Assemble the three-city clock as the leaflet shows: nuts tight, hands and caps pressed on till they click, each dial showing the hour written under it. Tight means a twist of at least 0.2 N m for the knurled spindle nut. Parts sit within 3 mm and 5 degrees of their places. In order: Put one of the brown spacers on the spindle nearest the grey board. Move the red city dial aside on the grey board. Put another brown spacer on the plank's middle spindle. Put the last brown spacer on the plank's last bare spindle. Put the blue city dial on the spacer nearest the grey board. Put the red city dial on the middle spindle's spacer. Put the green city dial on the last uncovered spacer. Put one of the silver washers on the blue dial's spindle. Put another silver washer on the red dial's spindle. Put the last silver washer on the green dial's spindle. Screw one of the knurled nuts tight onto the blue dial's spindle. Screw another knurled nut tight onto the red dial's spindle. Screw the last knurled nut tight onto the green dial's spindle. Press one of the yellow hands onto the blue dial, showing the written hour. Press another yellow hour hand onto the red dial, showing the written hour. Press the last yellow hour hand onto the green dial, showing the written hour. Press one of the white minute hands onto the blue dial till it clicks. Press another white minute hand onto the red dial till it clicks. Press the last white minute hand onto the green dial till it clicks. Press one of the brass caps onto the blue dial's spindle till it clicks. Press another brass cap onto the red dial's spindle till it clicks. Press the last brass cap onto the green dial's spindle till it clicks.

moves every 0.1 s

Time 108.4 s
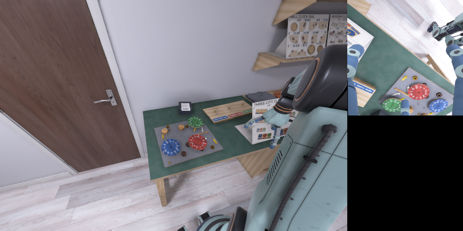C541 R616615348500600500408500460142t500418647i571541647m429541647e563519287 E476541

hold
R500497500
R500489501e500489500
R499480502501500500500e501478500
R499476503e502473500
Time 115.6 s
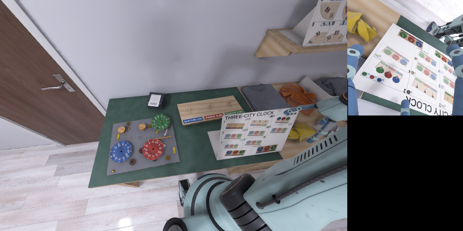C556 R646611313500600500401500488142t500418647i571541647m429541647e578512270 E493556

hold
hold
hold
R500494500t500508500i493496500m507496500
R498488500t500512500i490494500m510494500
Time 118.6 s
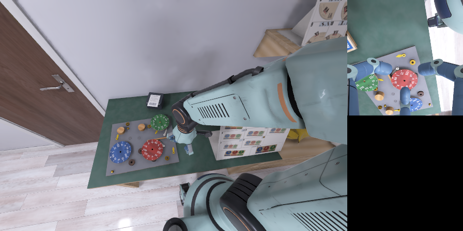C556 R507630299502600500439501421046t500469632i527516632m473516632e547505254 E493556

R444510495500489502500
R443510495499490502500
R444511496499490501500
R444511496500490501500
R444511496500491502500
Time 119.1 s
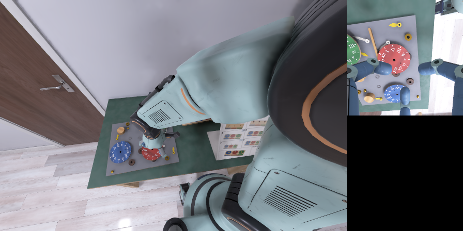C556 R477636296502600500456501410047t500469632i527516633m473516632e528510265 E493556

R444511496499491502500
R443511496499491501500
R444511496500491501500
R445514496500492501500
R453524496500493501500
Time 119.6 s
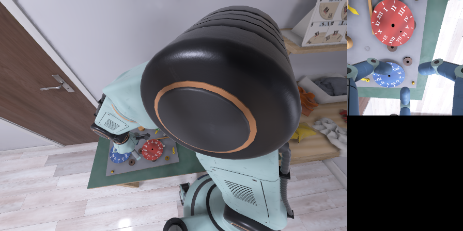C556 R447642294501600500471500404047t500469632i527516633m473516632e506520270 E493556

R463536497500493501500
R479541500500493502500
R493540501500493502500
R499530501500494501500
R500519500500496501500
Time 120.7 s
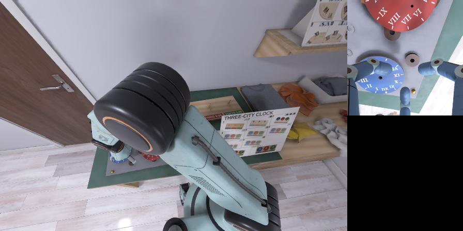C556 R437663293500600500486500401047t500469632i527516633m473516632e490534275 E493556

R501506495
R502512491
R502517489
R502515491499500500500
R501509494
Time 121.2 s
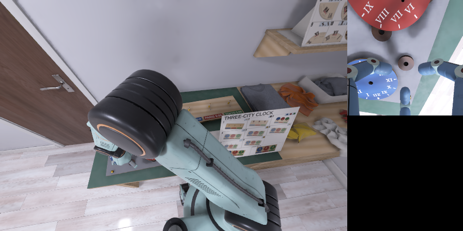C556 R438670288500600500486500401047t500469632i527516633m473516632e487536274 E493556

R501505497
hold
hold
hold
R500507501
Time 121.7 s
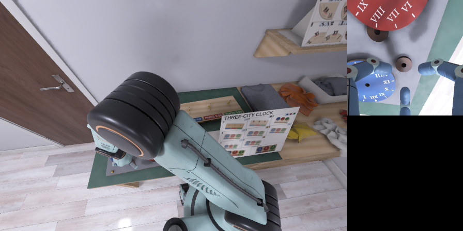C556 R438671288500600499486499401047t500469632i527516633m473516632e487537274 E493556

R501514501
R500517500501500500500
R500516500
R500510500
hold
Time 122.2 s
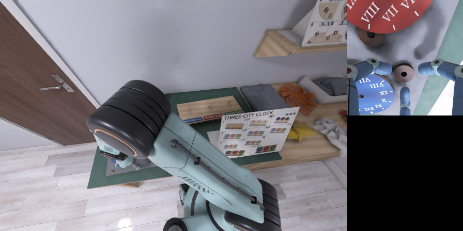C556 R438678288500600500486500401047t500469632i527516633m473516632e483542275 E493556

hold
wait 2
R500502500
R500504500
R500505500
R500504500
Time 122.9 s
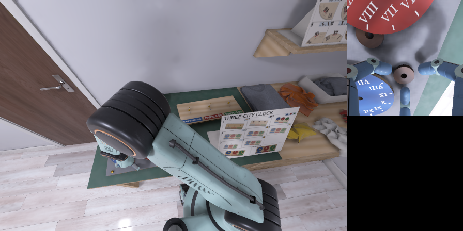C556 R438680288500600500486500401047t500469632i527516633m473516632e482543276 E493556

R500504500
R500505500
R500505500
R500504500
R500504500
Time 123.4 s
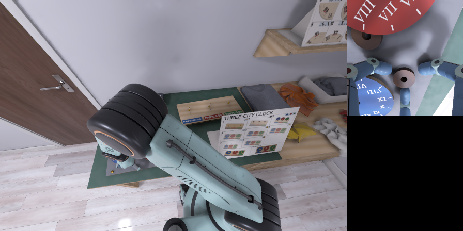C556 R438682288500600500486500401047t500469632i527516632m473516632e481544276 E493556

R500500500
Ri500500501
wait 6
R500502500
hold
Rm500500501
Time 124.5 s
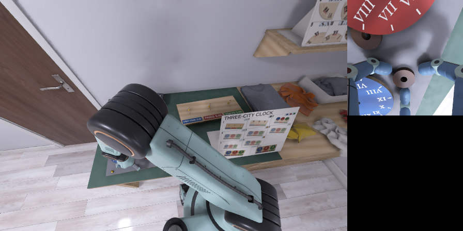C556 R438682288500600500486500401047t500469632i527516632m473516632e481544276 E493556

R500503500
hold
Ri500501501
Rm499501501
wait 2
Rt500504501i496498501m504498501
hold
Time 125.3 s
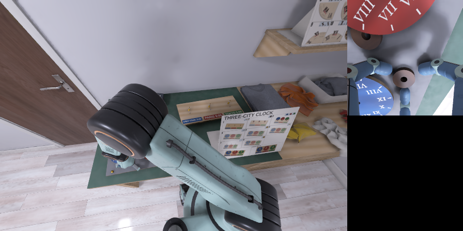C556 R438682288500600500486500401046t500470632i527515632m473515632e481544276 E493556

Rt500503500
Rt500505500i496498500m504498500
Rt500505500i496498500m504498500
Ri496498500m504498500
Rt500503501i496498501m504498501
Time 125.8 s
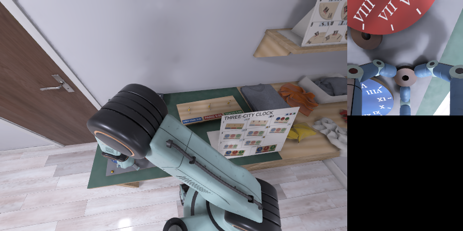C556 R438682288500600500486500401033t500476632i521512632m479512632e481544276 E493556

Rt500499500i499499500m501499500
R501503500t500500498i497498498m503498498
Rt500500498
Ri498499499
Rt500501500m502499500
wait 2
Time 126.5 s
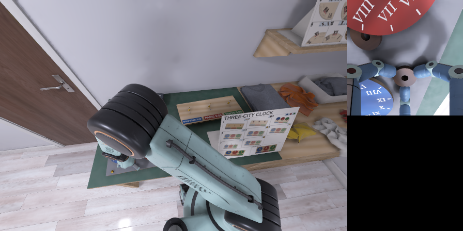C556 R438682288500600500486500401031t500476631i520512631m480511631e481544276 E493556

R500494500
R501488502
R507482508500503500500
R516480515500506500500i499498499m502499499
R526483525500508500500
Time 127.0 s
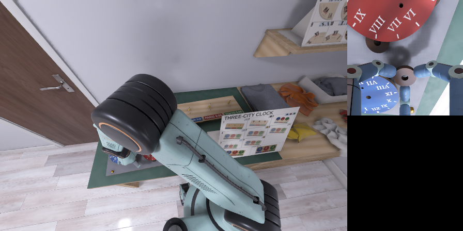C556 R442675291500600500481500402032t500476632i520511632m480511632e487538277 E493556

R532488533500510500500
R536491537500512500500i498499499
R537492537500513500500
R537493537500514499500
R536493537500515499500
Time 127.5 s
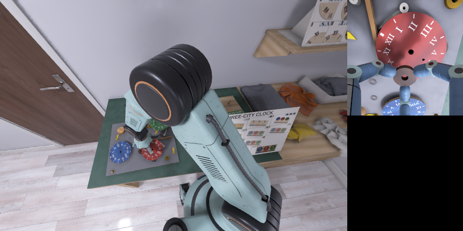C556 R461670311499600500460500408032t500475632i521511632m480511632e500532287 E493556

R537493537500516499500
R537492537500517499500
R537493537501517500500
R536493537501517500500
R536492537500517499500
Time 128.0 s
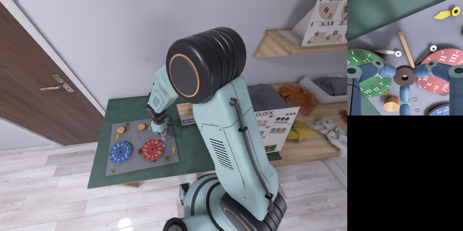C556 R481666331499600500433499426032t500475632i521511632m480511632e514530296 E493556

R536492537500518499500
R536493537501518499500
R537493537501517499500m501498499
R536493537500517500500
R536493536500517500500
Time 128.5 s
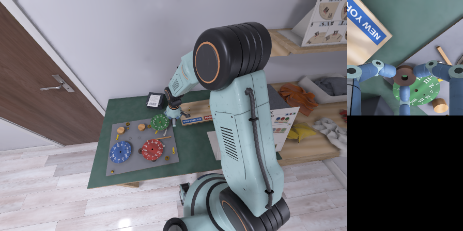C556 R502661352499600500412499452032t500475632i521511632m479511632e526530303 E493556

R536493536500516499500m502499499
R537493537501516499500
R536493537501515499500
R535493536500513500500
R531496532500512500500
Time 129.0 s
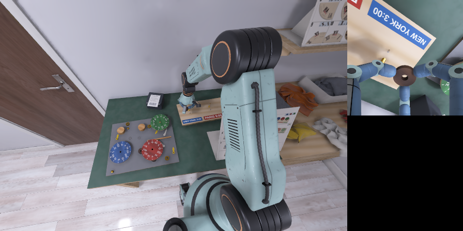C556 R522657372500600500402499479032t500475632i521511632m480511632e536534310 E493556

R526500526501512499500
R516505516501511499500
R506508506500509500500
R500506501
Ri499498500
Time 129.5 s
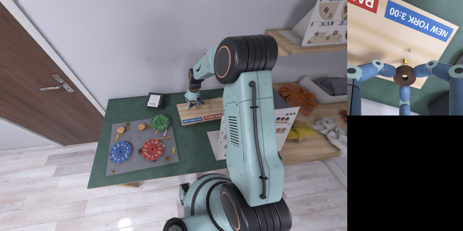C556 R529660379500600500400500497032t500475632i521511632m480511632e540539315 E493556

hold
Rt500501500i499498499
R500501500i498498499
R499505501
R498510503
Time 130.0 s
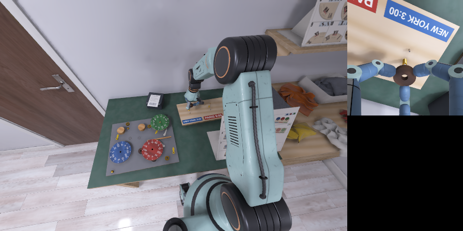C556 R529661380500600500400500496032t500475632i521510632m480511632e539539316 E493556

R498516504
R498520503
R499518501
R500512500501501500500
R500507500
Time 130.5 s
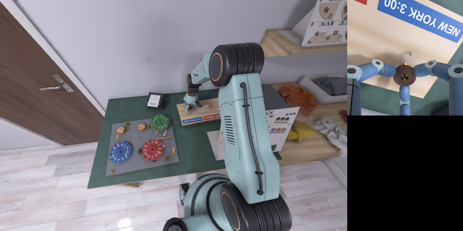C556 R528669381500600500400500497032t500475632i521510632m480511632e539545319 E493556

R500502500
hold
hold
hold
R500502500
R500504500
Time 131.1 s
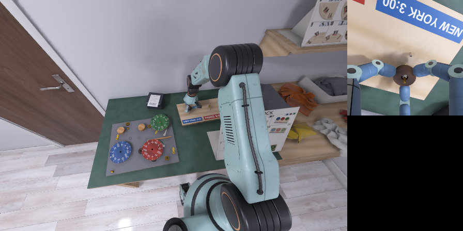C556 R528670381500600500400500497032t500475632i521510632m480511632e538545320 E493556

R500506500
R500506500
R500505500
R500505500
R500506500
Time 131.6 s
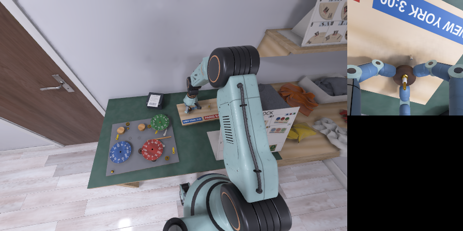C556 R528674381500600500400500497032t500475632i521510632m480511632e538547321 E493556

R500506500
R500505500
R500505500
R500505500
R500505500t500502499i498499499m500498499
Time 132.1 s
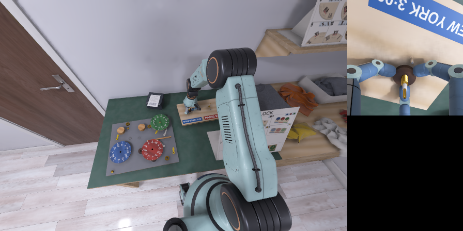C556 R528676381500600500400500497032t500475632i521510632m480511632e538549322 E493556

R500503500
hold
R500500500
Rm502500500
hold
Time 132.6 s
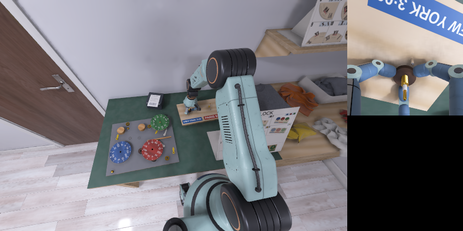C556 R528677381500600500400500497031t500475632i521511632m479510632e538549322 E493556

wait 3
Rt500501500i499499500m501500500
Rt500499500i499500500m500499500
Rt500498500i502501500m498501500
Rt500496500i504502500m496502500
Rt500492502i510506504m490507504
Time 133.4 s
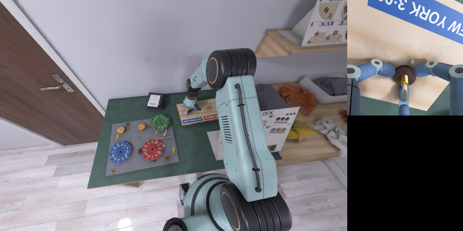C556 R528677381500600500400500497035t500473632i522512632m477510632e538549322 E493556

Rt500489509i515509513m486510513
Rt500469514i533520515m469520515
Rt500459511i543526510m460525510
Rt500445501i554533499m448531499
Rt500453493i546528493m461524492
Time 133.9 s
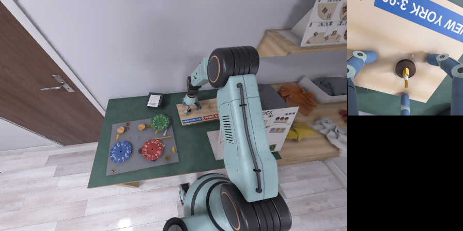C556 R528673382499600501400499497119t500427647i548527648m435538647e538548322 E493556

Rt500478494i541526487m489507497
Rt500502501m506496503
Rt500511506i502502498m509494505
Rt500514507i496498503m506496503
R500501499t500516508i492495506m506496503
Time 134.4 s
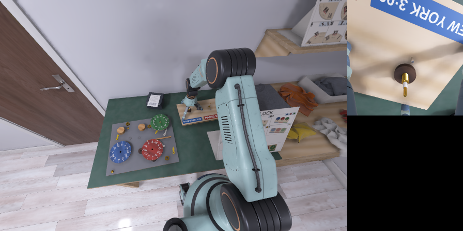C556 R528676381502600500400502497142t500404640i588552636m424544644e537549322 E493556

R499495499t500519508i490493507m507496503
R497487496500499502500t500518508i488492508
R493478491500497502500t500514505i490493506m507497503
R485476481500496501500t500503501i493495503m503499501
R474484468500495500500t500496498i496497502m499501500
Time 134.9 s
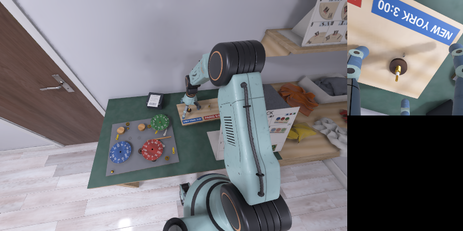C556 R525667376500600501400500494142t500425649i573542646m431540647e537542317 E493556

R467492461499494500500t500493498
R465497459499493500500m498501499
R466499459500492500500
R465499458499492501500
R465500457499492501500
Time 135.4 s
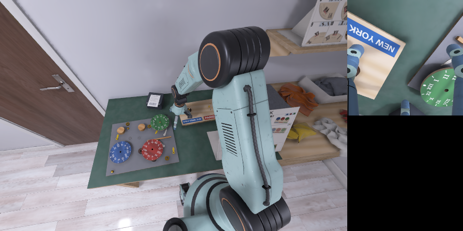C556 R506665354500600501402501480142t500418647i571541647m429541646e527532306 E493556

R465500458499491500500
R466499459499491500500
R465500458499492500500
R465500458500492500500
R465499458499491501500
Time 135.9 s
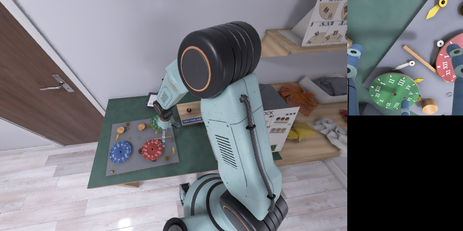C556 R487665331501600501406501465142t500418647i571541647m429541646e516528295 E493556

R465499458499492501500
R466500458499493500500
R468501462499493500500
R471503466499493501500
R480506476499494501500
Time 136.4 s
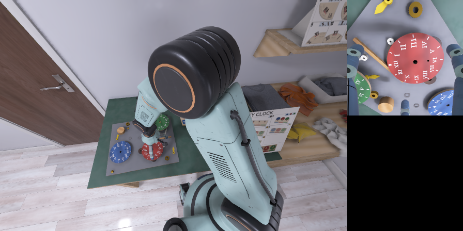C556 R469665310501600501412501452142t500418647i571541647m429541646e506527285 E493556

R490509488499495500500
R497509497500496500500
hold
hold
hold
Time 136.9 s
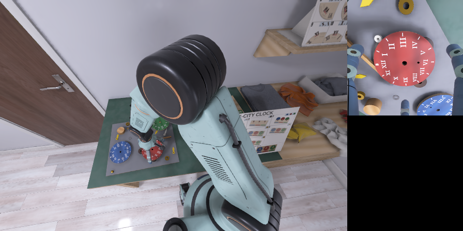C556 R466668306501600500415501447142t500418647i571541647m429541646e503529284 E493556

R500504500
R500509501
R500516501
R500519501500501501500
R500517501
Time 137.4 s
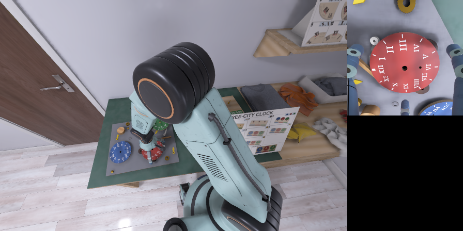C556 R466674307500600500415500447142t500418647i571541647m429541646e499533287 E493556

R500511501
R500505500
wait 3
Rt500505500i495498500m505497500
hold
Rm504497500
Rt500503499i497498499m504497500
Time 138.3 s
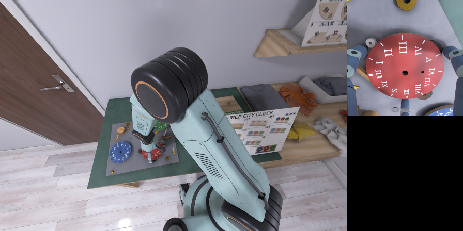C556 R466677307500600500415500447137t500423647i566539647m434538647e498535288 E493556

Ri497498500m504497500
Rt500503500i496498500m504498500
Rt500504500i496497500m504498500
Ri499499500m504498500
Rt500501501i497498501m504498501
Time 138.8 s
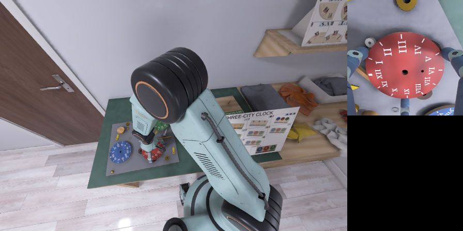C556 R466677307500600500415500447128t500427646i563537646m439535646e498535288 E493556

Rt500506502i490494503m510494502
Rt500511502i483491503m515491502
Rt500512502i483491503m516491502
R500501500
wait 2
R500495500
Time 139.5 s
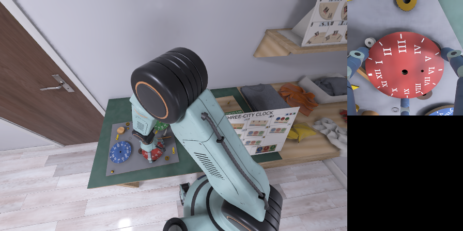C556 R466677307500600500415500447126t500427647i562536647m440534647e498535288 E493556

R500489501
R497480504500499500500
R493475510499497500500
R484480524499495500500
R476490536500494500500
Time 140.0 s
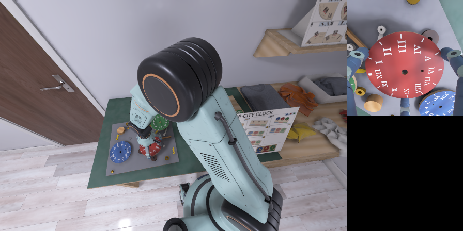C556 R462667313500600500417500444126t500427647i562536647m440534647e502531287 E493556

R471497542500494500500
R470500543500493500500
R471501543500493500500
R472502542501493500500
R475503537501493501500
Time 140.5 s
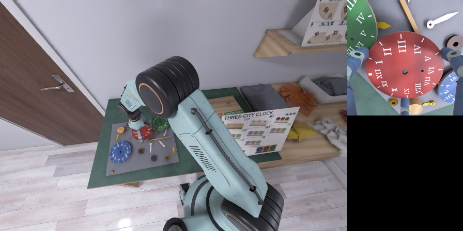C556 R447667336501600499425500434126t500427647i562536647m440534647e496544297 E493556

R480505529501494501500
R488507518501495501500
R495508508500495500500
R499505502
R500502500501499501500
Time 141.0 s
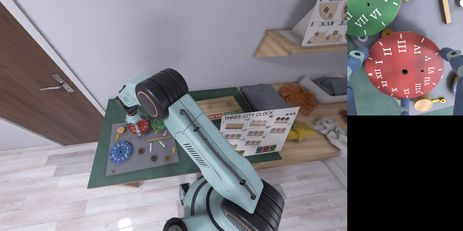C556 R441670344501600499432500427126t500427647i562536647m440534647e492553301 E493556

R500500499501500501500
hold
hold
R500502500
R500503500
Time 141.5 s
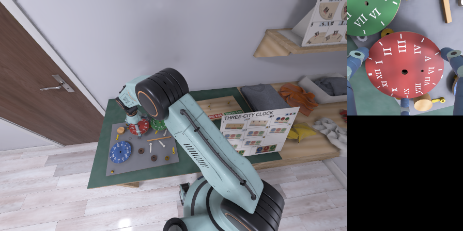C556 R441671344500600500432500427126t500427647i562536647m440534647e492552301 E493556

R501504500m515490502
R501504500
R500503500
R500503500
R500503500
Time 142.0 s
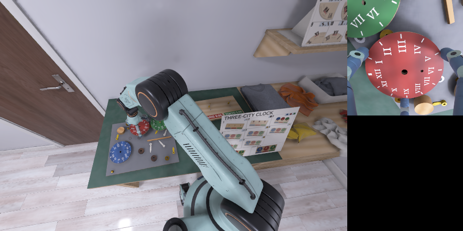C556 R441673344500600500432500427126t500427647i561536647m440533647e492554301 E493556

R500504500
R500504500
R500503500
R500500500
hold
Ri486491502m516492502
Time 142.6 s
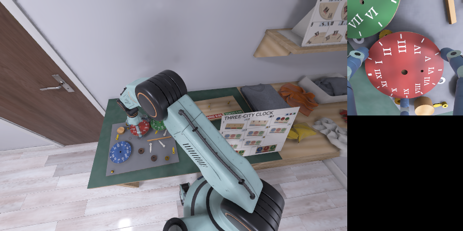C556 R441674344500600500432500427126t500427647i561536647m440533647e492554301 E493556

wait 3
Rt500507502i491495502m510495502
Rt500501500i498499500m502499500
Rt500498500i501501500m498501500
Rt500496500i503502500m497502500
Rt500493500i507504500m492505500
Rt500493500i507504500m491506500
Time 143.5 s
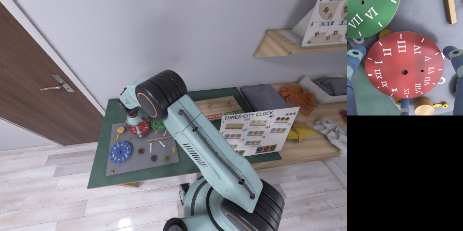C556 R441674344500600500432500427141t500420647i568539647m433538647e492554301 E493556

hold
Rt500499500
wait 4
R500499500
hold
hold
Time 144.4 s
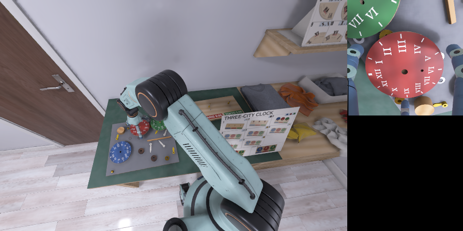C556 R441673344500600500432500427142t500418647i571541647m429541647e492554301 E493556

hold
R500495500t500510500i492496500m509495500
R500489497t500512500i490494500m511494500
R502485487500502500500t500510499i491495499m509494499
R505485474500504499500t500508499i491495499m509495499
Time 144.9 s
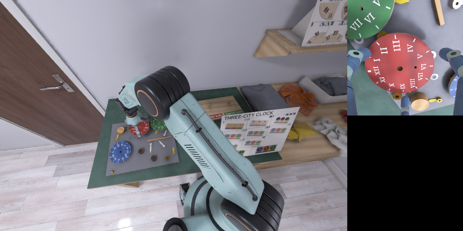C556 R442668340500600500430500428123t500430647i560535647m440534647e493550299 E493556

R508490460500506500500t500506500i490495500m510494500
R510497451500507500500t500505500i490494500m511494500
R511501448499508499500t500506500i490494500m511494500
R510503448499508499500t500507500i490494500m511494500
R509505453499508500500t500508500i490494500m511494500
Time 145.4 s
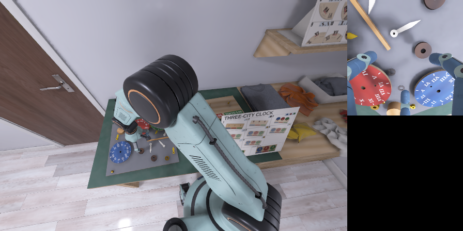C556 R447668314500600500421500439091t500441647i545526647m457525646e494538287 E493556

R507506462500508500500t500508500i490494497m510494495
R505509477500507499500t500509500i490494493m510494491
R502511491499506500500t500509500i489494488m511493487
Rt500510498i489494489m510494491
R500502501t500512492i492495493m504498495
